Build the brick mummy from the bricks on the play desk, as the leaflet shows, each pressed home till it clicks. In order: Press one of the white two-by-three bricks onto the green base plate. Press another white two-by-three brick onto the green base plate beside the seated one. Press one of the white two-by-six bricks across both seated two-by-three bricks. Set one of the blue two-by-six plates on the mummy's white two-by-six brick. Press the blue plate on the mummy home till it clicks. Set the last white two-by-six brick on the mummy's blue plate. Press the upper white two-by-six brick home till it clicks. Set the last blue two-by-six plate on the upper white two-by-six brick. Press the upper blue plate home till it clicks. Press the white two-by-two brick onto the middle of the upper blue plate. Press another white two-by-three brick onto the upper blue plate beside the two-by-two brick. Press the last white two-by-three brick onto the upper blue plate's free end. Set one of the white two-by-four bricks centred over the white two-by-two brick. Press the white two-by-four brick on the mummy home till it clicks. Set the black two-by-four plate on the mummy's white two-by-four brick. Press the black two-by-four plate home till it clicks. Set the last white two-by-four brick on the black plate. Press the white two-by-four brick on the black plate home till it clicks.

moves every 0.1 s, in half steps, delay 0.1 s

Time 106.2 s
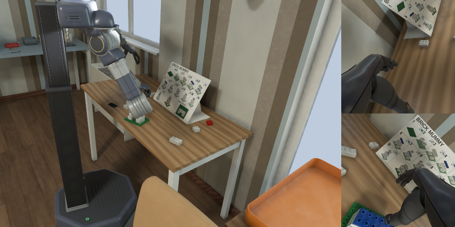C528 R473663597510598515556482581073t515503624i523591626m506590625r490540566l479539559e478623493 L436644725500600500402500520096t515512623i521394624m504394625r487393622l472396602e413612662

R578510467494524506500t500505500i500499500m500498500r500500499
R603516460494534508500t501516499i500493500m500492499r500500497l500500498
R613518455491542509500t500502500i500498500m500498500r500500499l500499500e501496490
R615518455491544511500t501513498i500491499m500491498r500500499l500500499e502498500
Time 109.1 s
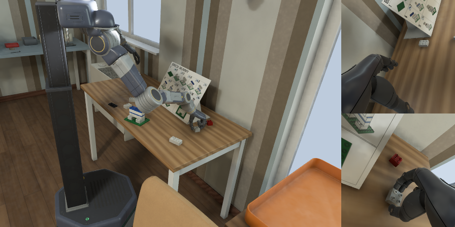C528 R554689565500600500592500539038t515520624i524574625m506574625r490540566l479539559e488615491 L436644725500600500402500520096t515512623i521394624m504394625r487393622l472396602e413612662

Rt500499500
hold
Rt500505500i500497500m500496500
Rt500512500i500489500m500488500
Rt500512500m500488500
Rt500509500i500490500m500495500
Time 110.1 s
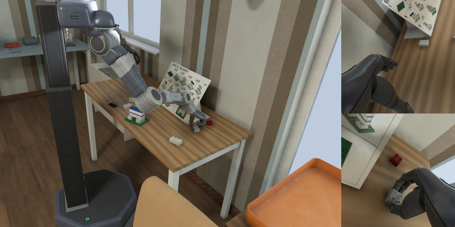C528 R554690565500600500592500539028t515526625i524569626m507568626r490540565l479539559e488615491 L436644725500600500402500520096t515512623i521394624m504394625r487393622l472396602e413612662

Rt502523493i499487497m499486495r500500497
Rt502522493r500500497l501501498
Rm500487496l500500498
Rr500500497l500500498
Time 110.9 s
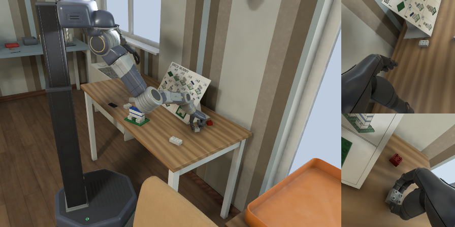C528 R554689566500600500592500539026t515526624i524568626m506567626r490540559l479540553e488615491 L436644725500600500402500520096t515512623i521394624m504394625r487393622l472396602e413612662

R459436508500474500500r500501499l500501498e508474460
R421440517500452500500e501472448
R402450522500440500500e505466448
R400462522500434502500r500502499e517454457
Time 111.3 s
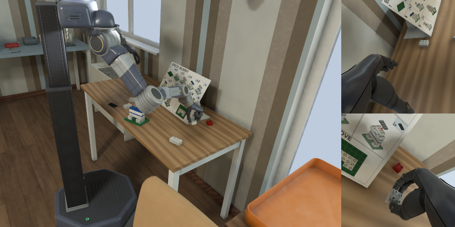C528 R545677568501600500583499555026t515526624i524568626m506567626r490541557l478541551e488611483 L436644725500600500402500520096t515512623i521394624m504394625r487393622l472396602e413612662

R407470520500434502500e528444468
R413474521500434502500
R415476521500432502500
R415478521500432502500
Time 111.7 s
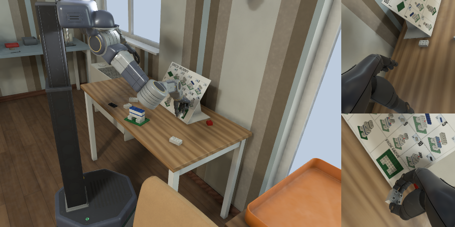C528 R525670572501600500548500588026t515526624i524568626m506567626r490542556l478541551e493600475 L436644725500600500402500520096t515512623i521394624m504394625r487393622l472396602e413612662

R415482521500434500500
R417484521502434500500
R417486519502434502500
R417488521500434502500
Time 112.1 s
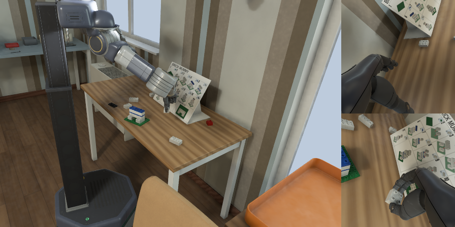C528 R507666577501600500499500600026t515526624i524568626m506567626r490543556l478541551e501589478 L436644725500600500402500520096t515512623i521394624m504394625r487393622l472396602e413612662

R413492521500434500500
R411496521500434500500e517510551
R404498522500434500500e518510563
R402500524500434500500e516514571
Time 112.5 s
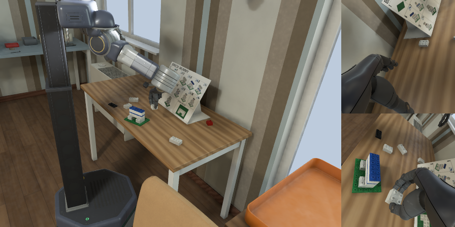C528 R488664582500600500452500588026t515526624i524568626m506567626r490543556l478541551e505589487 L436644725500600500402500520096t515512623i521394624m504394625r487393622l472396602e413612662

R404502522500442502500e511514575
R415506519500452502500e508512571
R441514512500468500500
R468522506502482500500
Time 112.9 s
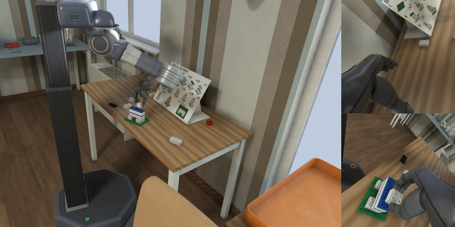C528 R468665587500600500419500558026t515526624i524568626m506567626r490543556l478541551e508591503 L436644725500600500402500520096t515512623i521394624m504394625r487393622l472396602e413612662

R488516499502492500500
hold
R500500498500500500500
R498500498
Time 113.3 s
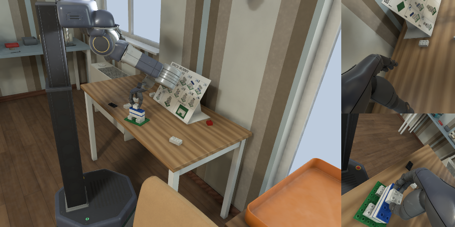C528 R464668588500600500414500551026t515526624i524568626m506567626r490543556l478541551e508594506 L436644725500600500402500520096t515512623i521394624m504394625r487393622l472396602e413612661

hold
hold
R502500496502502504500
R506502496504502506500
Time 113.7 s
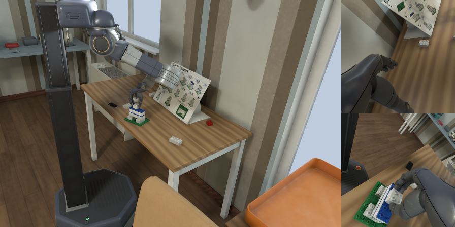C528 R464668588500600500414500551026t515526624i524568626m506567626r490543556l478541551e507594507 L436644725500600500402500520096t515512623i521394624m504394625r487393622l472396602e413612661

R504504498
R502508498500500502500
R498506500
R498504500
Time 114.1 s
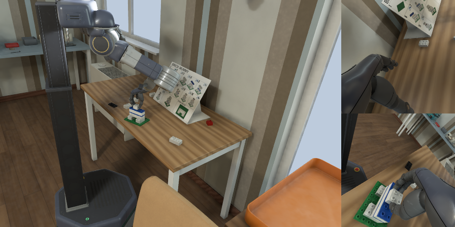C528 R465669588497600501415497552026t515526624i524568626m506567626r490543556l478541551e506596505 L436644725500600500402500520096t515512623i521394624m504394625r487393622l472396602e413612661

hold
hold
R498506498t502527491i498486495m499486494
R498510498t503532488i497483494m499483493
R500514496t503533487
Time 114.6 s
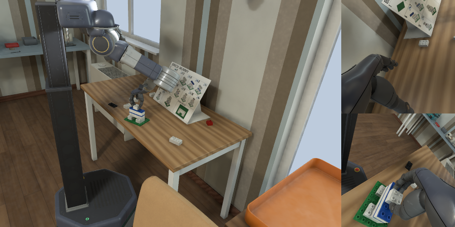C528 R464670588496600501415496552026t516526624i524567625m506567625r490543556l478541551e506596505 L436644725500600500402500520096t515512623i521394624m504394625r487393622l472396602e413612661

R500516496t504534487i498484495
R500514496
hold
hold
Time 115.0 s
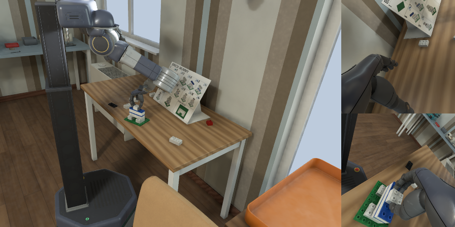C528 R464671588496600501415496552025t515526624i524567625m506566625r490543556l478541551e506597505 L436644725500600500402500520096t515512623i521394624m504394625r487393622l472396602e413612661

R498506498t501518495i499492498m500492497
R498500498t500499500i500499500m500499500
R498500498t500499500i500501500m500501500
Rt500498500i500503500m500503500
Rt500497500i500504500m500504500
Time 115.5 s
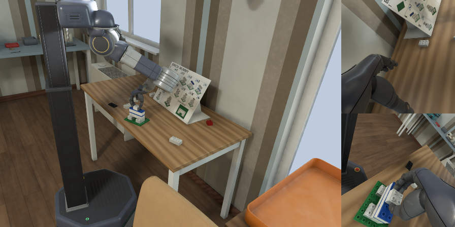C528 R464671588497600501415497552029t515524624i524568625m506567625r490543556l478541551e506597505 L436644725500600500402500520096t515512623i521394624m504394625r487393622l472396602e413612662

Rt500496500i500505500m500505500r500499502l500499501
Rt500497500i500502500r500497503l501498505
R500498498t500499500i500501500r500498506l501498505
Rr500499504l501498504
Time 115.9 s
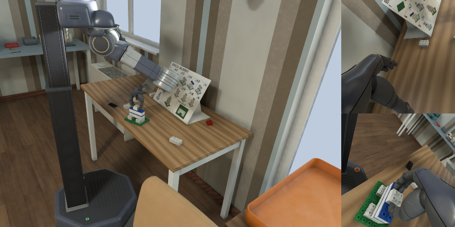C528 R464671588497600501415496552037t515520624i524573625m506572625r490541558l478540552e506597505 L436644725500600500402500520096t515512623i521394624m504394625r487393622l472396602e413612662

Rl500500504
Rr500500502
Rr500500502l500500503
R498494498t500496500i500505500m500504500r500500502
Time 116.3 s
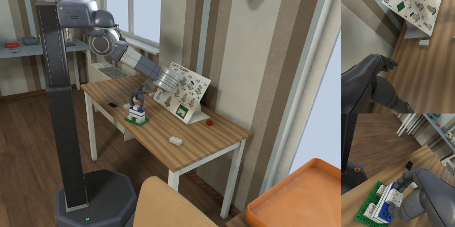C528 R464671588496600501415496552037t515520624i524573625m506573625r490540562l478539558e506597505 L436644725500600500402500520096t515512623i521394624m504394625r487393622l472396602e413612662

R498472498500504500500t500488500i500513500m500513500r500500502e510480495
R500448500500512500500t500485500i500515500m500515500r500500502e517466491
R503438520500532498500
R505444542500554498500
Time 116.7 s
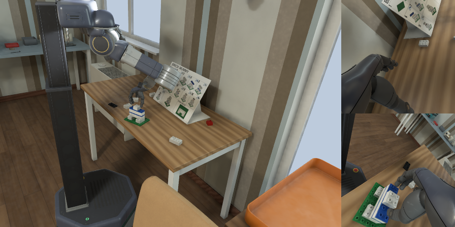C528 R464665588497600501417497555058t515511625i524584625m506584626r490540565l479539560e508593504 L436644725500600500402500520096t515512623i521394624m504394625r487393622l472396602e413612661

R506474560500564500500
R508506569500566500500
R504522570500566500500
R498526568500566500500
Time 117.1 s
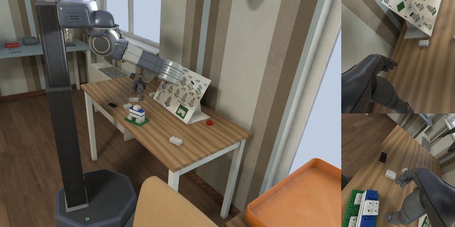C528 R466659601498600502448498586068t515505624i524588625m506589625r490540566l479539560e510589509 L436644725500600500402500520096t515512623i521394624m504394625r487393622l472396602e413612662

R488528563500566498500
R479530557500566498500
R465530550500568498500
R453532545498568500500
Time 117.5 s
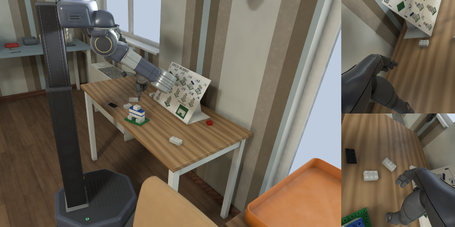C528 R464665615499600502494498600069t515505624i524588625m506589625r490540566l479539560e501605518 L436644725500600500402500520096t515512623i521394624m504394625r487393622l472396602e413612661

R442532539498568500500e414564569
R434534532498566498500e417544579
R430536528500562498500e419528583
R432538524500556500500e425512584
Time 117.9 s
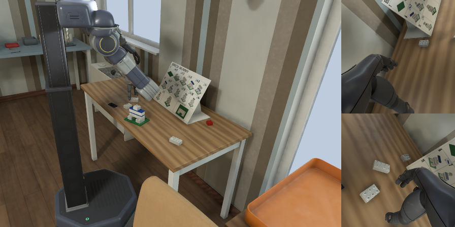C528 R452671625500600501543500590069t515505624i524588625m506589625r490540566l479539560e482620532 L436644725500600500402500520096t515512623i521394624m504394625r487393622l472396602e413612661

R453540515500540500500
R478536505500524498500
R494522498500512500500
R498508498
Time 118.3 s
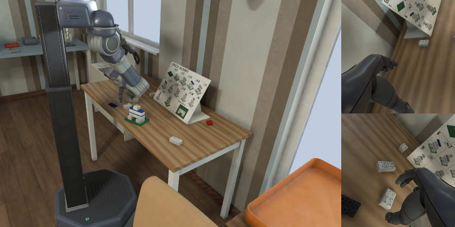C528 R442680629500600500568500573069t515505624i524588625m506589625r490540566l479539560e470622545 L436644725500600500402500520096t515512623i521394624m504394625r487393622l472396602e413612661

hold
hold
R502504500t500505500i500496500m500496500
R506510502500498500500t500506500i500495500m500495500
